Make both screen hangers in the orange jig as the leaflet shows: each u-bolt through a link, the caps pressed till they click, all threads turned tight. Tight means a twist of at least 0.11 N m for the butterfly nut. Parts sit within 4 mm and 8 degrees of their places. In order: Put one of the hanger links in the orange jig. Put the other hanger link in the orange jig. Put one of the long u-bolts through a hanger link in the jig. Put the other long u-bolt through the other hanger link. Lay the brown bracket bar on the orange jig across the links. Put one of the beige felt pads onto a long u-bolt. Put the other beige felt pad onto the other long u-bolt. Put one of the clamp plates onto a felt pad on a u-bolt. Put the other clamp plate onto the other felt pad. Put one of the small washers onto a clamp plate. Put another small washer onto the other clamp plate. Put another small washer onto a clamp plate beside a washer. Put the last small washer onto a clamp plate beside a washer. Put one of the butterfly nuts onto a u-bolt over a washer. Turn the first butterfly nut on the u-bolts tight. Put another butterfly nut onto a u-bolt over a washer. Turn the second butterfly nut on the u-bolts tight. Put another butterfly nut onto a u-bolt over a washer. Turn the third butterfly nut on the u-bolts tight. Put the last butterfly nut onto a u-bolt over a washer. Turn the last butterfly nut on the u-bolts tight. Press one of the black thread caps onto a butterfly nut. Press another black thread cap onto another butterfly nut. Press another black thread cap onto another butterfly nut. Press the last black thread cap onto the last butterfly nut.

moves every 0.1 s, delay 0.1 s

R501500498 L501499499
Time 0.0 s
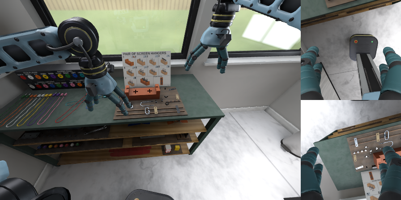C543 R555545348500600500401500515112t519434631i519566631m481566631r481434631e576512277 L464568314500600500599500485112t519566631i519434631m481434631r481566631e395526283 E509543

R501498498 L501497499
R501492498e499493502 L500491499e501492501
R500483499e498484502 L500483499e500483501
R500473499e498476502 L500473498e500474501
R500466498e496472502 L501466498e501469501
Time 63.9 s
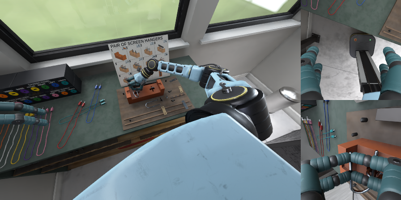C559 R467635359431568477565573521000t519494607i519506608m481506608r481494608e568582329 L415563266500600500580500559112t519566631i519434631m481434631r481566631e389522196 E464558

R493495515507494504500
R494491505513489508500
R496489497518485512500
R499487491522482516500
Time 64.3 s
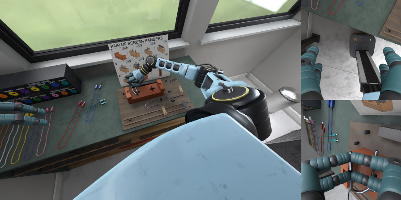C559 R465633362428566478558574535000t519494607i519506608m481506608r481494608e566583329 L415563266500600500580500559112t519566631i519434631m481434631r481566631e389522196 E464558

R501485489523482519500
R505485488523482522500
R507485488523483524500e519507487
R509486488523484526500
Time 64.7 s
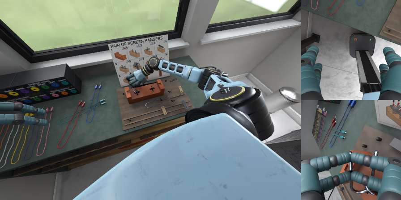C559 R466628359419555478532572562000t519494607i519506608m481506608r481494608e571584326 L415563266500600500580500560112t519566631i519434631m481434631r481566631e389522196 E464558

R511486488523486527500t500511491m500482480
R512488487523487528500
R514489487524489528500
R515492487525490527500
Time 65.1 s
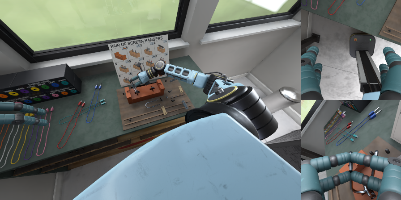C559 R469624355410536477502559581000t519494607i519506608m481506608r481494608e576589320 L415563266500600500580500560112t519566631i519434631m481434631r481566631e388522196 E464558

R515494487526492527500
R515496486527493526500
R515497485528494525500
R513499486528496522500
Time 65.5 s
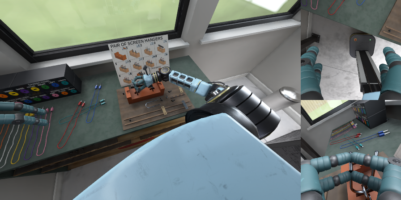C559 R473622351404516476482532593000t519494607i519506608m481506608r481494608e579596312 L415563266500600500580500560112t519566631i519434631m481434631r481566631e388522196 E464558

R512501486526497519500e500516479
R509503489521498514500
R506504492515498510500
R503506495509499506500
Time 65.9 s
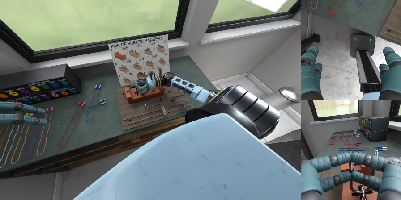C559 R476622348403506476477507597000t519494607i519506608m481506608r481494608e579599307 L415563266500600500580500560112t519566631i519434631m481434631r481566631e388522196 E464558

R501508497
R501507498
hold
hold
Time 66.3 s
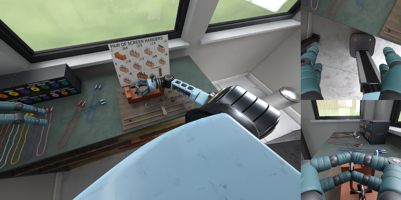C559 R476624347403503476476500597000t519494607i519506608m481506608r481494608e578601305 L415563266500600500580500560112t519566631i519434631m481434631r481566631e388522196 E464558

hold
hold
R500503499
R500506499t500508493i500486486m500485485r500515486
Rt500503498i500495496m500494496r500505496
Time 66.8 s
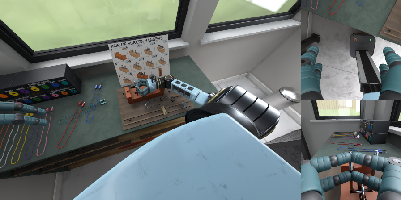C559 R477625347403503476476500597000t519494607i519506608m481506608r481494608e578601305 L415563266500600500580500560112t519566631i519434631m481434631r481566631e388522196 E464558

Rt500499500i500501500m500501500r500499500
Rt500497500i500503500m500504500r500497500
Rt500494500i500506500m500506500r500494500
Rt500491501i500510501m500510501r500490501
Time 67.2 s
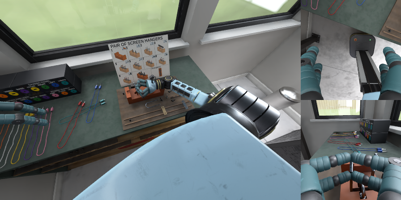C559 R476626347403503476476501597001t519491607i519508608m481509608r481491608e577602304 L415563266500600500580500560112t519566631i519434631m481434631r481566631e388522196 E464558

Rr500492501
Rt500495501
hold
hold
